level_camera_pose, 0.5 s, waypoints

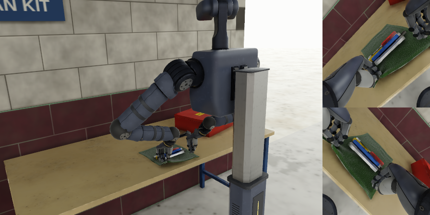R 159 657 1445, -1 100 1, -74 -2 67, 0, tips 15 44 124, 21 54 126, 4 51 125, -12 51 122, -27 53 110. L 5 656 1337, -1 100 2, 42 2 -91, 0, tips 17 -51 120, 24 -55 126, 5 -53 124, -13 -49 121, -28 -52 109. Base. Camera 697, -1 25 97, 100 4 0
R540664611499600501426498567000t500500500i500500500m500500500r500500500l500500500 L501664584499600502542502409000t500500500i500500500m500500500r500500500l500500500 B500500500

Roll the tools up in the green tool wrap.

R540666609498600502426497567032t500479500i500516499m500520500r500520500l499519500 Lt501482490i496516493m500506497r500499500
